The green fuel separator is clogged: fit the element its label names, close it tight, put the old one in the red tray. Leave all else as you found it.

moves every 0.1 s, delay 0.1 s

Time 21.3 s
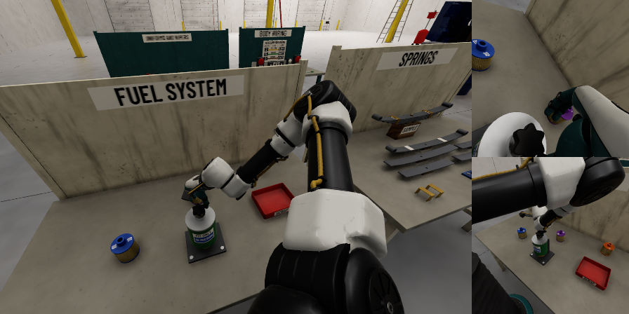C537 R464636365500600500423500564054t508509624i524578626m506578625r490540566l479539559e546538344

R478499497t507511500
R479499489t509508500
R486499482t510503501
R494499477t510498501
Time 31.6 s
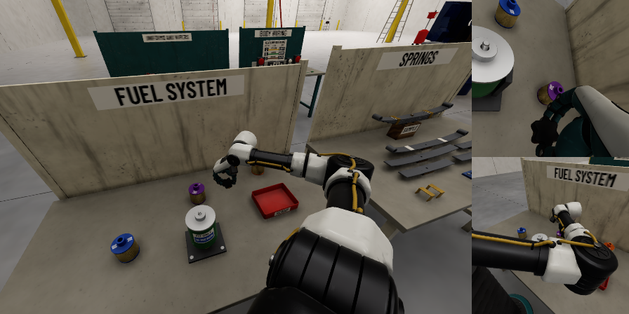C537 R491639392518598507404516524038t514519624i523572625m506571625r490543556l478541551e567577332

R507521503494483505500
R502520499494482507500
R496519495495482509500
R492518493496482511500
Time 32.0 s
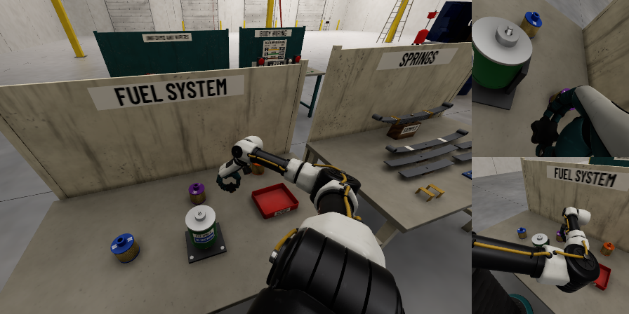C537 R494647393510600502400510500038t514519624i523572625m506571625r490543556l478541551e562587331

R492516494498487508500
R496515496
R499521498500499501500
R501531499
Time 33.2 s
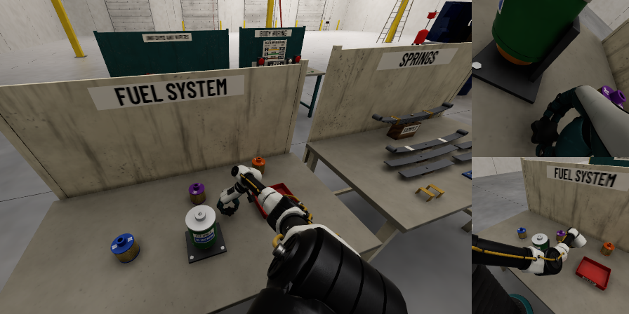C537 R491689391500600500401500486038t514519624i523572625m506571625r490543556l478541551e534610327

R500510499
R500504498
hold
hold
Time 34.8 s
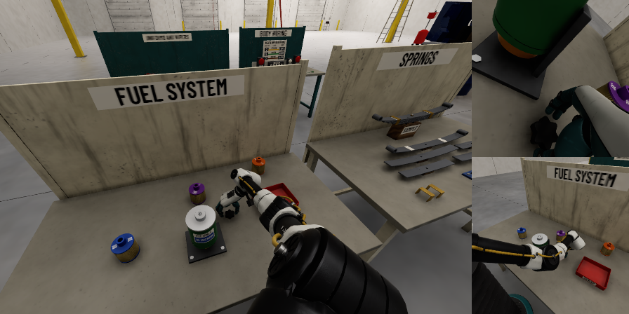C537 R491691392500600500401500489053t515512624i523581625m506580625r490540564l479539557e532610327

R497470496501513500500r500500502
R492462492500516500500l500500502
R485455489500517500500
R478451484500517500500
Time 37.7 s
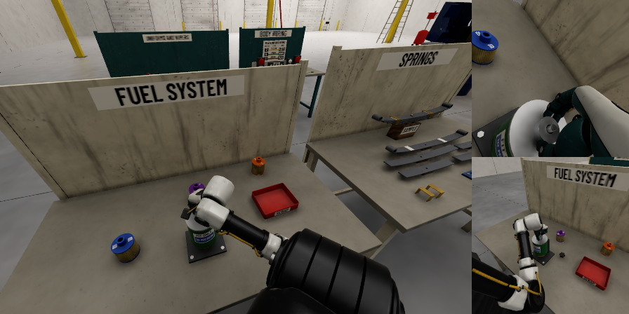C537 R467645357500600500429500570030t515525624i524570625m506570625r490540563l479540557e548626301

Rt503528491r500500497l500500498
Rr500500497l500500498
hold
Rr500501497l500501498
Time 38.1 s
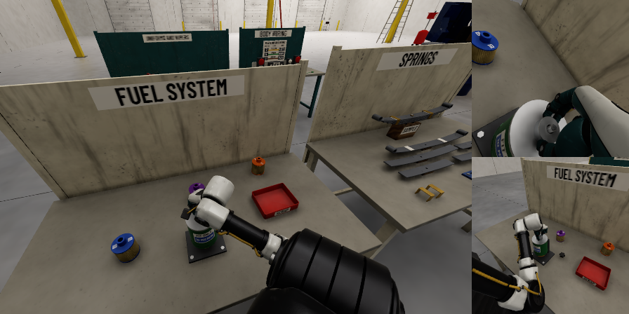C537 R467645357500600500429500570030t515525624i524569625m505570625r490540560l479540554e548626301

hold
hold
R499497500r500501499l500501498
R500497500
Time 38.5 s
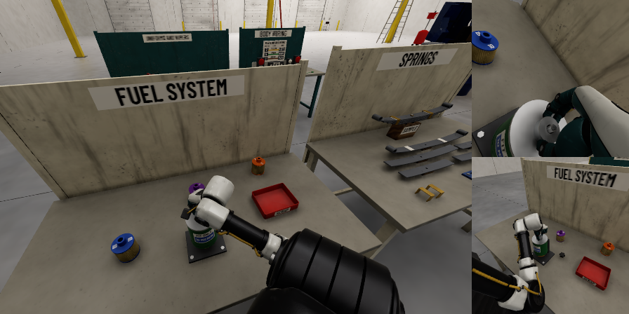C537 R467645357500600500429500570030t515525624i524569625m505570625r490541557l478541552e548626301

hold
Rt501528490r499501499
hold
hold
R499495500
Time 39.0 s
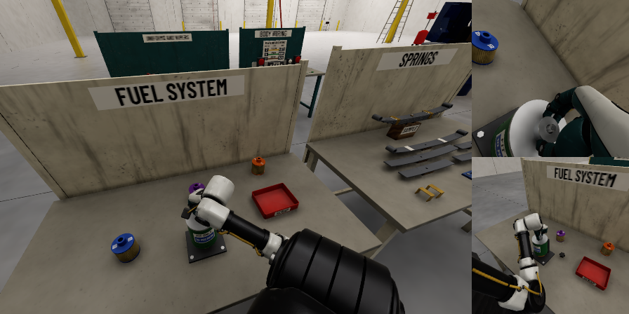C537 R467645357500600500429500570030t516525624i524569625m505570625r490542556l478542551e549625301

R499492500
R499484499
R499478499
R499472499
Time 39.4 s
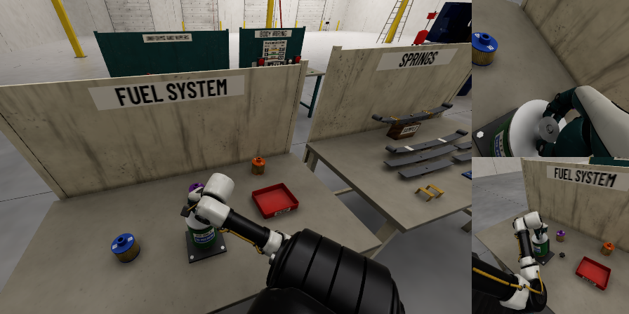C537 R467641357500600500429500570030t516525624i524569625m505570625r490542556l478542551e549624304

R499471499
R499475499
R499481499
R499489499
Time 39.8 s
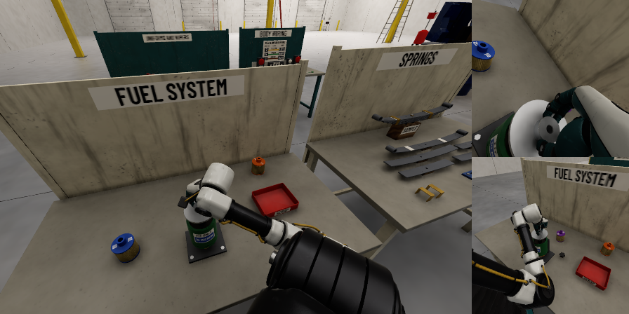C537 R467632357500600500429500571030t515525624i524569625m505570625r490542556l478542551e551619310

hold
hold
hold
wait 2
R498499498
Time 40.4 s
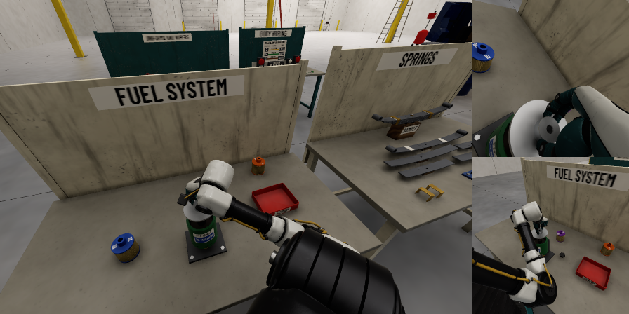C537 R467631357500600500429500570030t515525624i524569625m505570625r490542556l478542551e551619311

hold
hold
hold
R493497500501501500500t500528490i497485496m501486495r500501500
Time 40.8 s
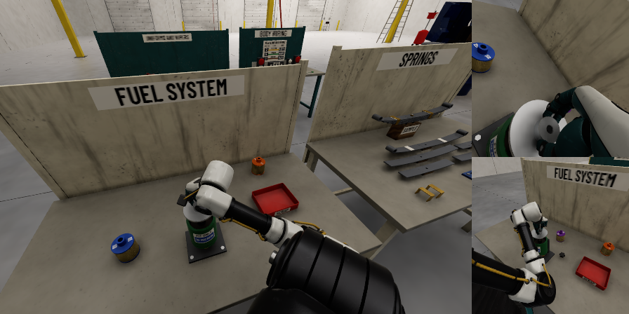C537 R467632356500600500429500570030t515525624i524569625m505570625r490542556l478542551e550619310

R485497502501502500500
R471498505500504500500
R460499507500505499500
R448500508500507500500
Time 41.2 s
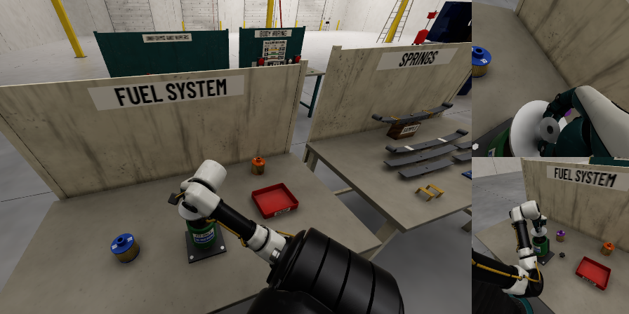C537 R460632358499600500432499573030t513525624i524569625m506570625r490543556l478542551e537626306

R443502508500508500500
R445509508500508500500t504528491
R453519507501508499500
R463533506501508499500
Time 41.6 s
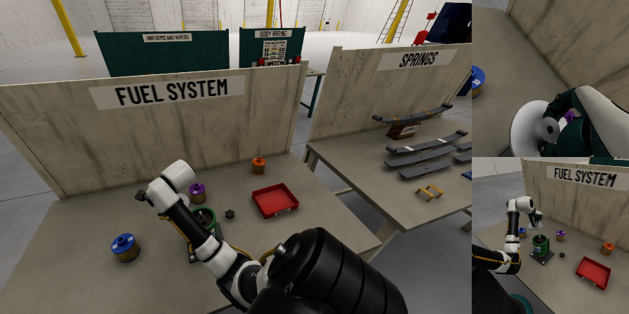C537 R438636362500600499440501580030t514525624i524569625m506570625r490543556l478542551e499629294

R469544505501508500500
R474552504501508501500
R476555504501509501500
R477556504501509500500
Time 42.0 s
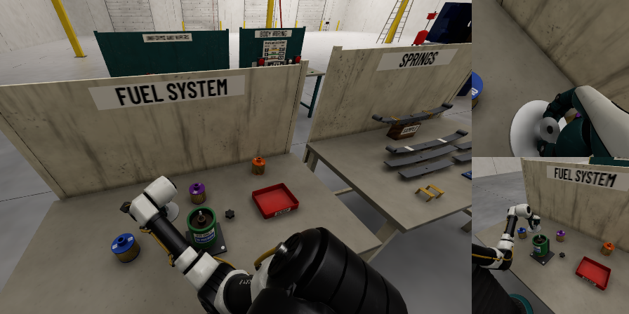C537 R428652364500600499448501585030t514525624i524569625m506570625r490543556l478542551e493628289

R477557504501509500500
R479554503501507501500
R482553502501507501500
R488547502501505501500
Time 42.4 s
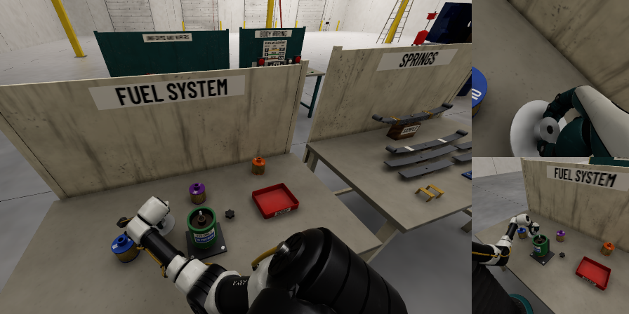C537 R418677366501600499458501591030t514525624i524569625m506570625r490543556l478542551e486625288

R493543501
R498534500501502501500
R500525500
R501514500
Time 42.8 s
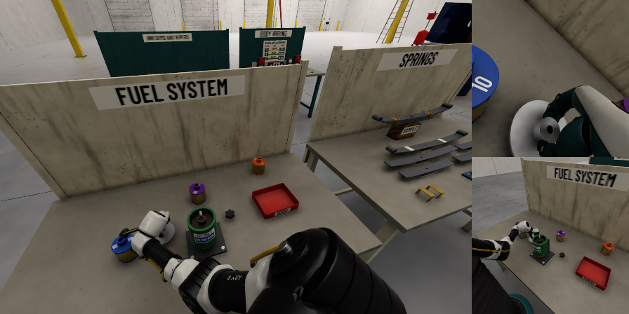C537 R416690366500600500461500592030t514525624i524569625m506570625r490543556l478542551e483623290

R501506500
hold
Rt504529490
hold
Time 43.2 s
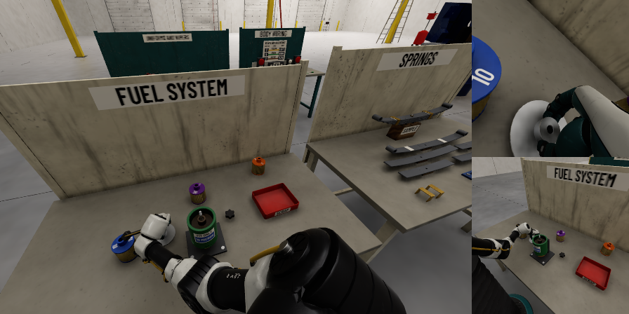C537 R416693367500600500461500592030t514524624i524569625m506570625r490543556l478542551e482622292

hold
R501500499t502515496i499492498m500493498
Rt499500500i500499500m500499500
Rt500498500i500502500m500502500
Rt500497500i500504500m500504500
R501500498t500490500i500511500m500511500r500499502l500499501
Rt501488500i499512500r500498504l501497503
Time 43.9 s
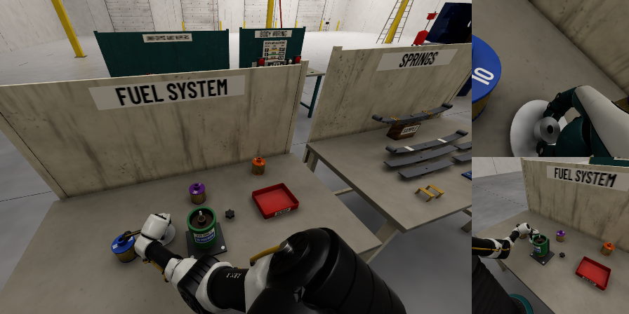C537 R416693367500600500461500592036t514521624i524572625m506573625r490543556l478542551e482622292

Rt501489500i500506500m500505500r500499503l501498505
Rt501492500r500499506
R500497499500499500500t501496500l500500502
R500494498500497500500t500502500r500499505l500500503
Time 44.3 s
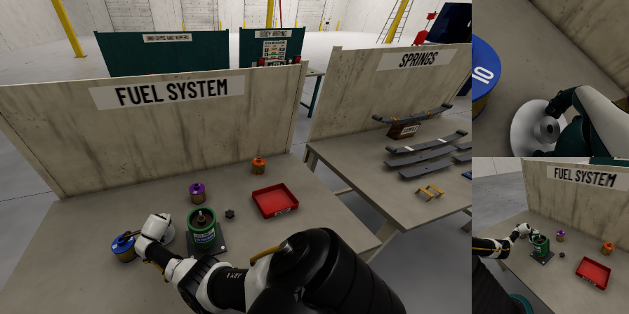C537 R416693367500600500461500592057t515509624i524581625m506581625r490541563l479539556e482622292

R500487499500494500500t500504500m500499500r500500502
R501478499500490500500r500500502l500500503
R504468499500488500500t500506500i500495500m500495500
R510461497500487500500
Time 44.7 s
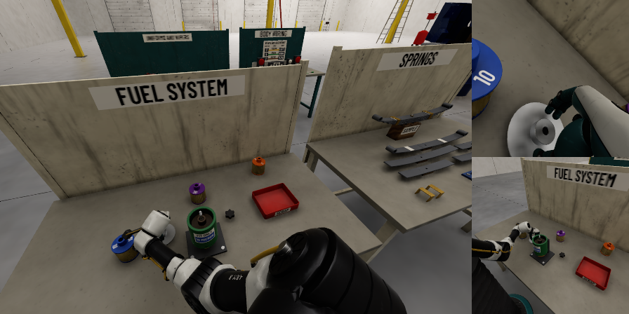C537 R417687366500600500451500587051t515513624i524579625m506579625r490540566l478539559e486625290

R518455496500489500500t500505500i500495500m500495500l501500501
R526451493500491500500t500504500i500496500m500496500
R532448492500493500500t500504500
R537445492500495499500t500499500i500501500m500500501
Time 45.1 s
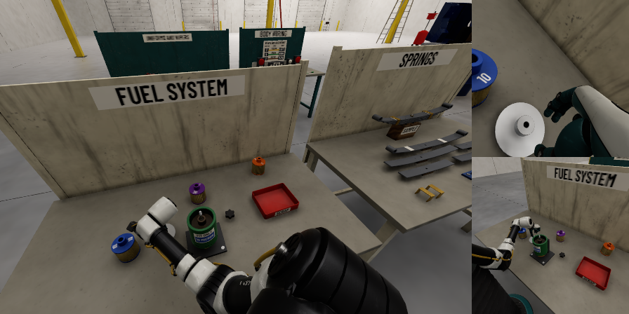C537 R425669365499600501440499580040t515519624i524573625m506573625r490540566l479539560e496630288

R538445492500496499500t500506500i499497500m500497500r500500499l500500499
R538446492499496500500t499502500i500499500m500499500r500500499l500500499
R538445491499496500500t500507499i500496500m500496499
R539445491499496499500t500499500i500501500m500501500r500500501l500500501
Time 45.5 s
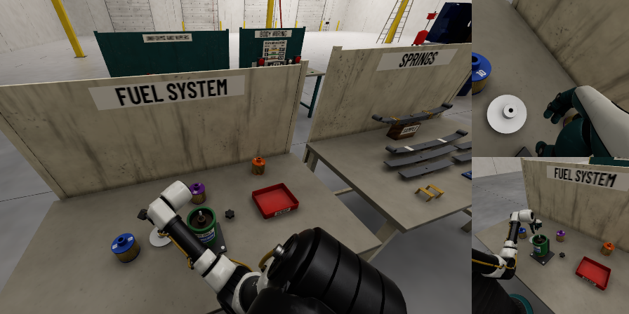C537 R438651362499600501436499577035t515522624i524572625m506572625r490540565l479539559e504632289

R541450491499496499500r500500501l500500501
R543457492499496500500
R544473492499496500500
R542489492500497499500
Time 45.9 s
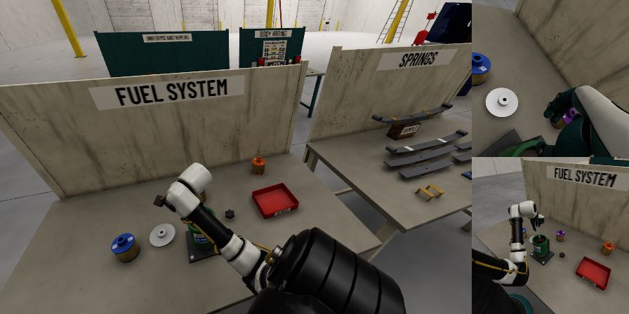C537 R456633359499600501431499572037t515521624i524573625m506572625r490540566l478539560e526630302

R534506492499498499500
R523516493499499500500
R512519496499499500500
R504516498
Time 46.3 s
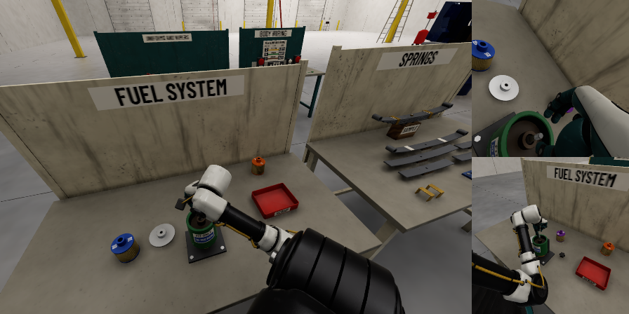C537 R466636356500600500429500571037t515521624i524573625m506573625r490540566l478539560e545624306

R499511500
R498505500
hold
hold
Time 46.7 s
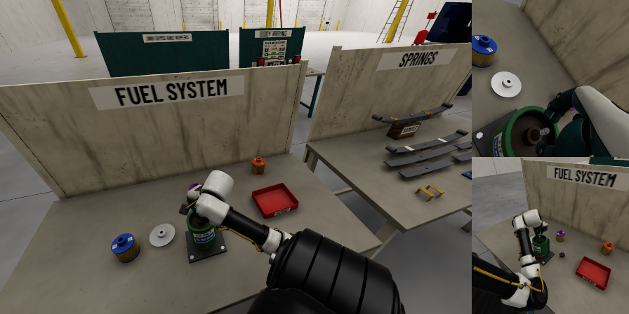C537 R467640357500600500429500571037t515521624i524573625m506573625r490540566l478539560e548624304

hold
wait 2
R499502499
R499506499
R499513499
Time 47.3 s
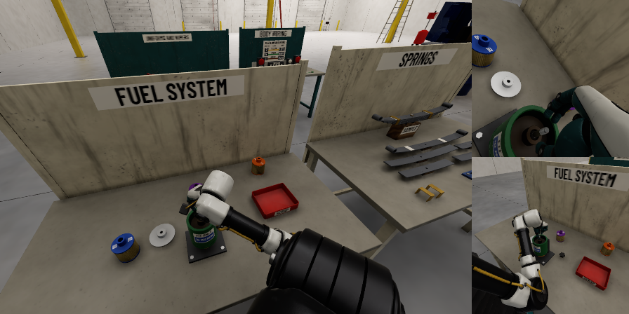C537 R467641357500600500429500571037t515521624i524573625m506573625r490540566l478539560e548624304

R499517499
R500520498
R500519499
R500515499
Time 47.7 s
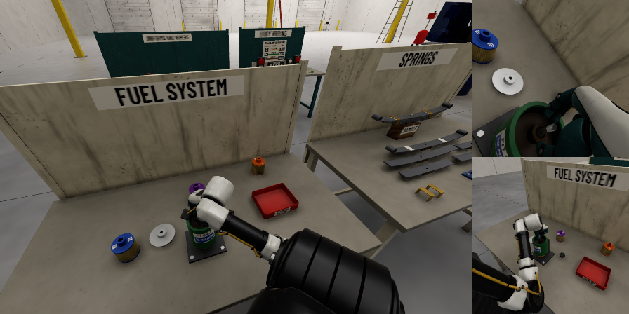C537 R467648356500600500429500571037t515521624i524573625m506573625r490540566l478539560e548627298

R499509499
hold
hold
R499499500
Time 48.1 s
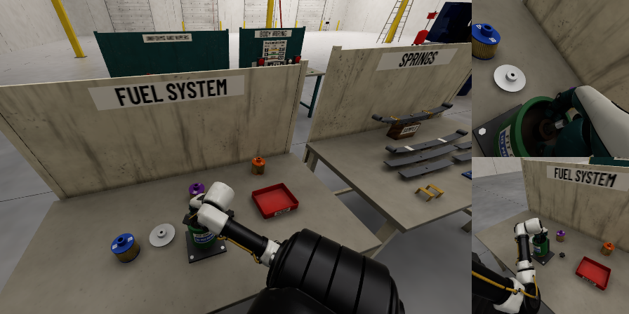C537 R467652356500600500429500571036t515521624i524573625m506572625r490540566l478539560e548628297

Rt500505500i500495500m500496500
Rt500510500i500490500
Rt500504500m500495500
Rt500503500i500501500m500495500
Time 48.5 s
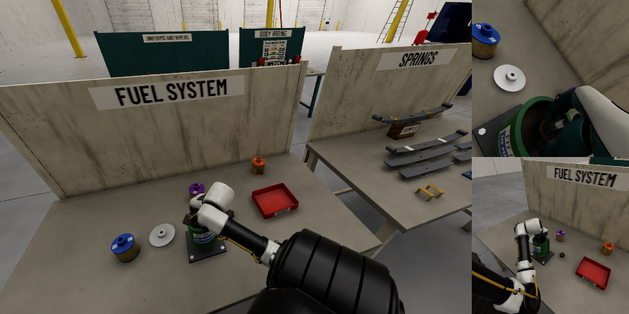C537 R467652357500600500429500571027t515526624i524567626m506568625r490540566l478539560e548628297

Rt500498500m500495500
Rt500506499i499495499m500498499r500500499
Rt501516496i499489498m500494497r500500497l501500497
Ri499491498m500495497
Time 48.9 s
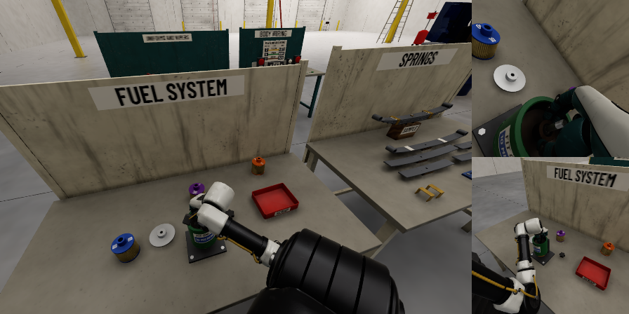C537 R467652357500600500429500571025t515526624i524566625m506566625r490540565l479539559e548628297

Rt501518495i499491498m500493497r500500497
Rt502520494i499490497m500492497r500500497l501500497
Rt502521493i498489497m500491497r500500497
Ri498489497r500500497
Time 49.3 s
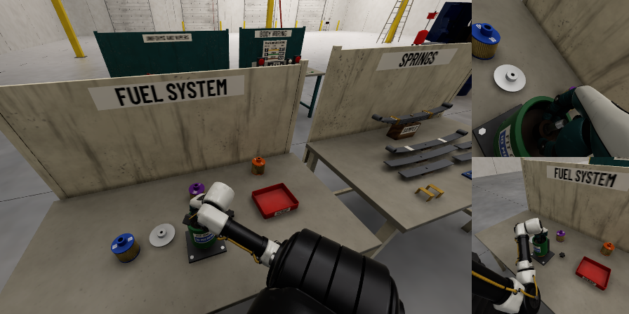C537 R467652357500600500429500571023t515527624i524565625m506566625r490540561l479539555e548628297

Rr500500497l500500498
Rt502520494l500500498
R499496499
R499492499500501500500r500501498l500501498
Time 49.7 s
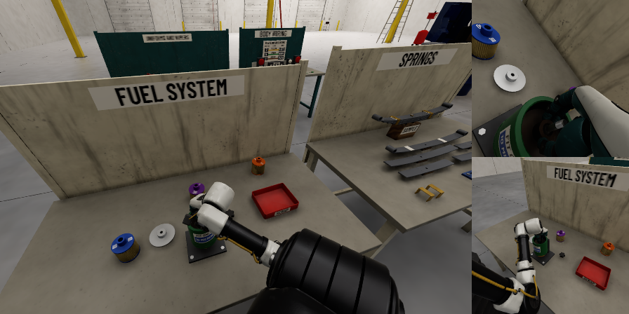C537 R467652356500600500429500571023t515528624i524566625m507566625r490540559l479539553e548628297

R499482499500502500500
R499472499500503500500
R499461499500504500500t502521493m499490496r500501499l500501499
R499454499500506500500t503524492i498487496m499489496
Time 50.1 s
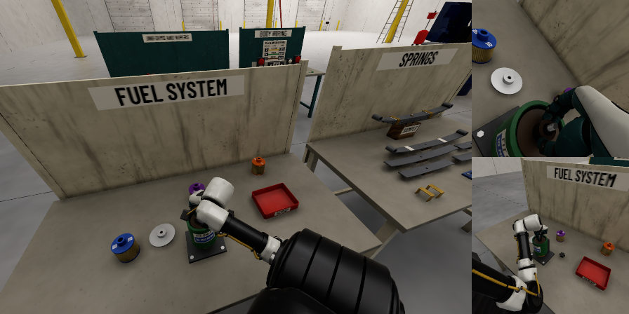C537 R467643356500600500432500573023t515528624i524566625m506566625r490541557l479541551e548626301

R498450499500506500500t503527490i498485495m499488495r499501499l500501500
R498448499500506500500t503528490m500487495r499502499l500501500
R498449499500506499500
R499449499500506499500i497485495
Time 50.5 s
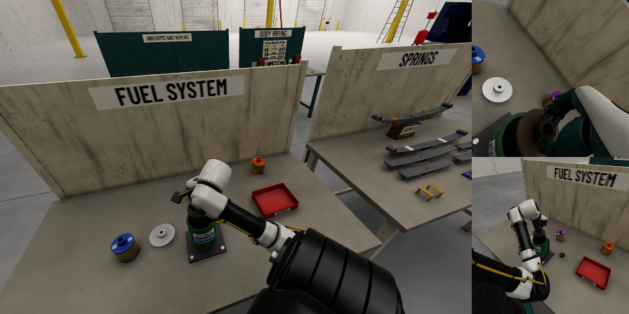C537 R467624356500600500438500579023t515528624i525565625m506566625r490543556l478542551e542622311

R500452501500507500500t503527490
R503458505500508500500t503525491i497486496m499488495
R507471513500511500500t503524491m499489495
R513486524500514499500t503524492
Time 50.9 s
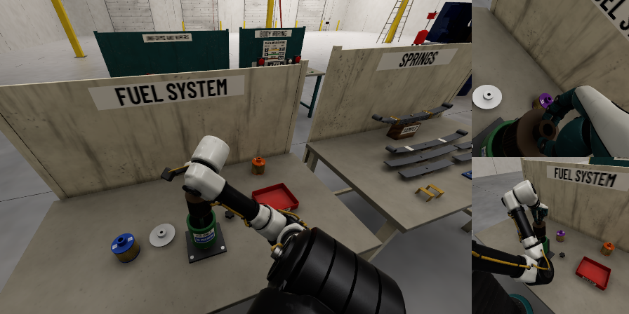C537 R468610358500600500445500584023t515528624i524566625m506566625r490543556l478542551e537618318

R519502535500517499500t502523492i498486496
R524516543500520500500m501490496
R527523548501521500500
R528526550501522500500
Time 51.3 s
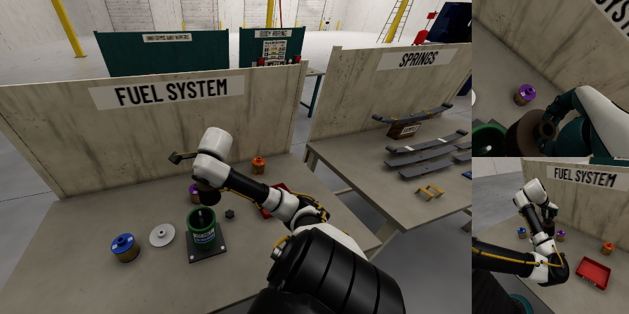C537 R478613375500600500470500595023t516528624i524566626m506566625r490543556l478542551e551604326

R528526551501522500500t501522493i498487496
R527526551501523501500
R529526549501523500500
R532526544501522500500t502522493
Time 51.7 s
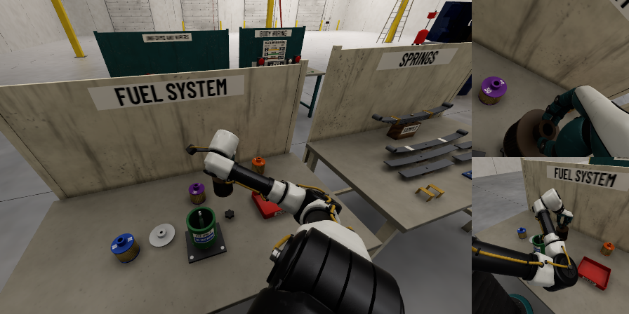C537 R489624394500600500499500600023t515528624i524566626m506566625r490543556l478542551e553603327

R538527538501522500500
R544526529501522500500
R550526520501523499500
R555527512501523499500
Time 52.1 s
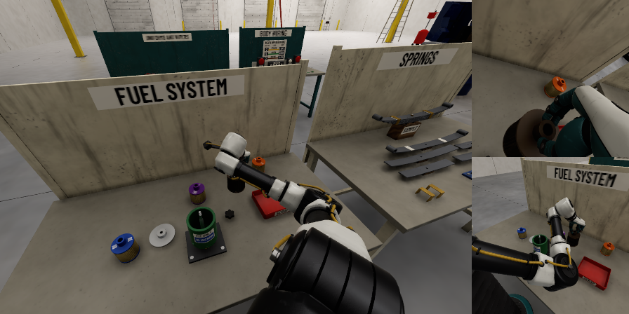C537 R503634406499600500525501597023t515528624i524566626m506566625r490543556l478542551e554602327

R558527508501523500500
R559525507500522500500
R559525507500522500500
R558525508500522499500
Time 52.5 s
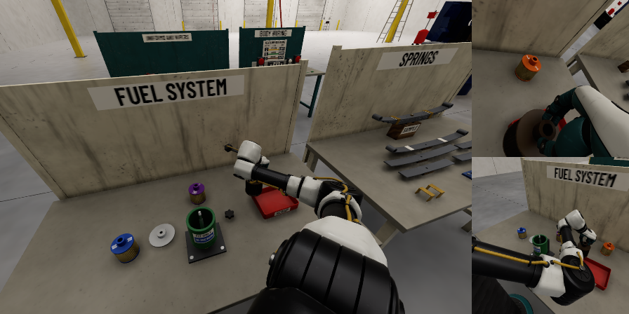C537 R525645410500600500553500585023t515528624i524566626m506566625r490543556l478542551e564593327

R554524507500521499500
R549521506500519500500
R540516504501515500500
R528511502501511500500
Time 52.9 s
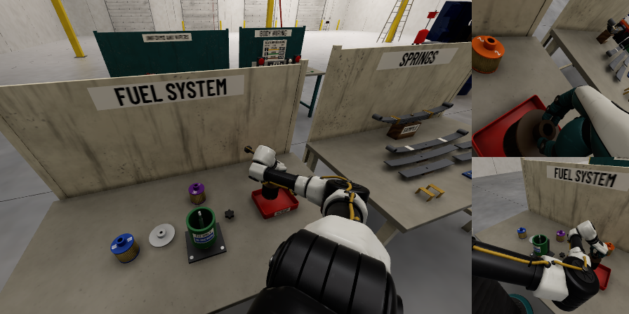C537 R547656413499600500575500566023t515528624i524566626m506566625r490543556l478542551e567591325

R515505500500506499500
R506500499500503499500
hold
hold
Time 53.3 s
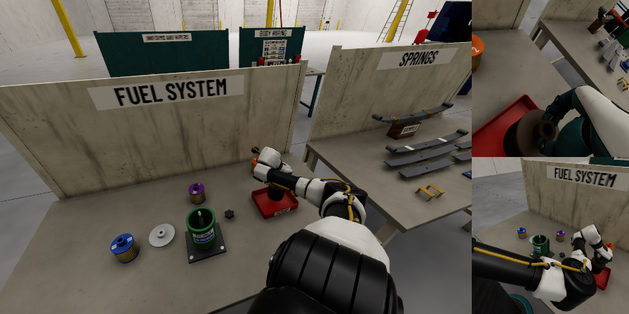C537 R551658414500600500579500561023t515528624i524566626m506566625r490543556l478542551e566593325

hold
hold
hold
R500497499
hold
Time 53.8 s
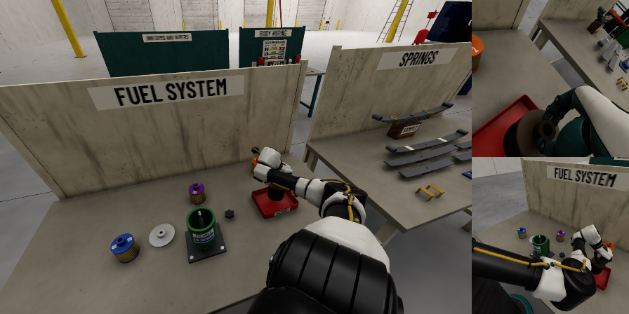C537 R551658414500600500579500561023t515528624i524566626m506566625r490543556l478542551e566593325

hold
R500500499
R500504499
R500511498
R499516498
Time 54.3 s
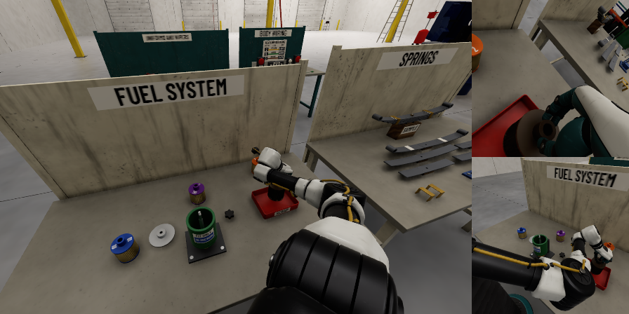C537 R551659414500600500579500561023t515528624i524566626m506566625r490543556l478542551e565595324

R499521499
R499523499
R499520499
R499515498
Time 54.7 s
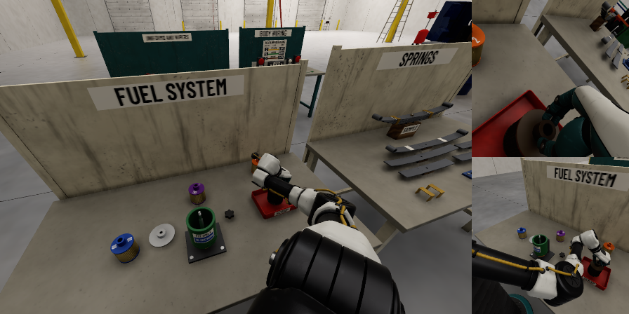C537 R551667414500600500579500561023t515528624i524566626m506566625r490543556l478542551e560602323

R500507499
R500503499
hold
hold
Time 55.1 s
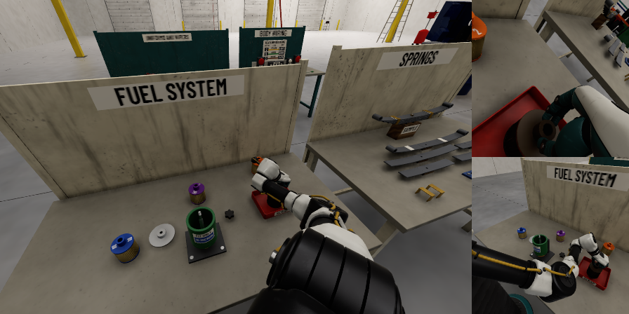C537 R551672414500600500579500561023t515528624i524566626m506566625r490543556l478542551e557605322

hold
R500498498t501517495i499490497m500493498
Rt500506499i500496499m500498499
Rt500499500i500501500m500501500
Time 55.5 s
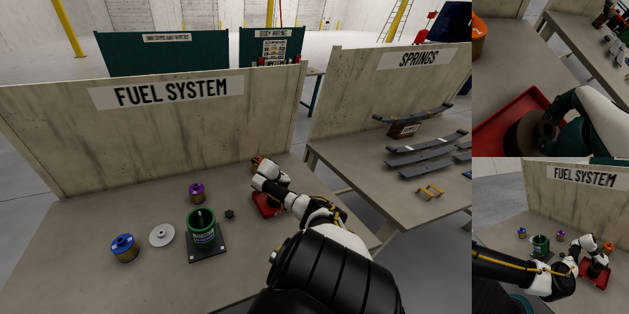C537 R551672414500600500579500561023t515528624i524566626m506566625r490543556l478542551e557606322

Rt500497500i499504500m500503500
Rt500496500i499505500m500505500
Rt500490500i499511500m500510500r500498504l501498503
Rt500492500i500508500m500507500r500499504l501497504
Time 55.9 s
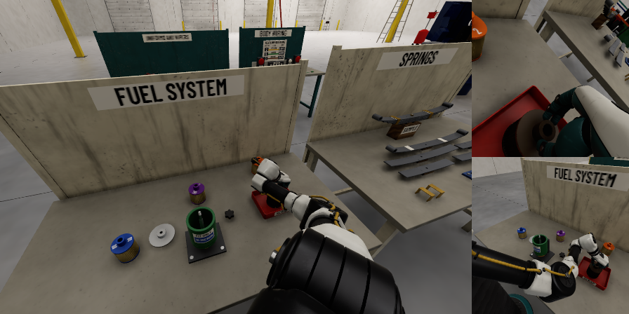C537 R551672414500600500579500561030t515524624i524569626m506569625r490543556l478542551e557606322

Rt500495500i500504500r500498507l500499504
R499498499t500499500r500500504l500499502
Rr500500503l500500502
R499497499r500500502
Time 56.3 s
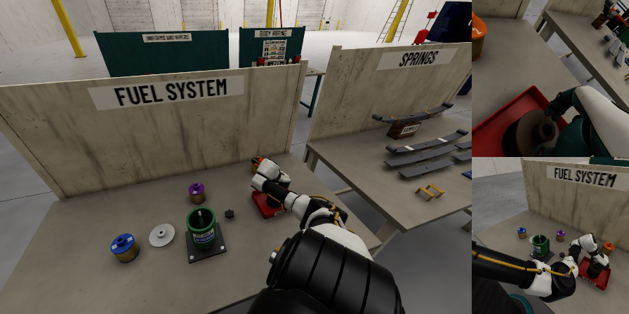C537 R551672414500600500579500561045t515517624i523576626m506576625r490541563l478539556e557606322

R499493498r500500502l501500502
R500487499r500500502
R500481499l500500502
R500476499r500499501l500500502
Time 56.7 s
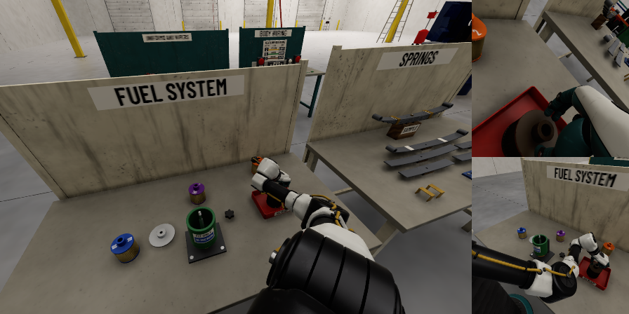C537 R551670414500600500579500561045t515517624i523576626m506576625r490541565l479539558e559603322

R499478498
R499482499
R499489499
hold
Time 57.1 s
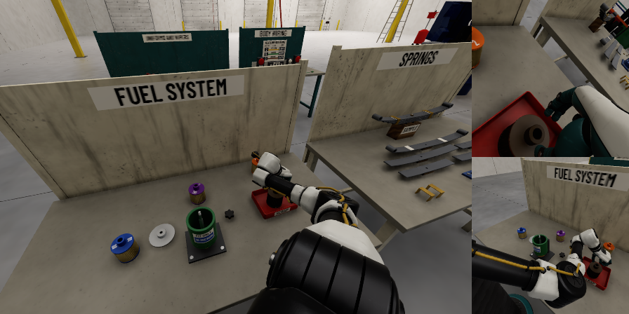C537 R551662414500600500579500561045t515517624i523576626m506576625r490540566l478539559e563598324

hold
hold
R493498498500498500500
R485498497500495500500
